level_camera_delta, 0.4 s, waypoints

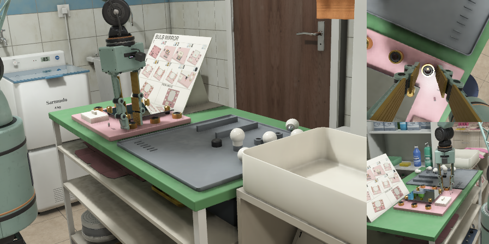R -194 383 1410, 4 100 -3, -67 0 -74, 44. Base. Camera 430, -2 27 96, 100 7 0

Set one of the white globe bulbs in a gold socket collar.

R500491500500500500499 B500500500
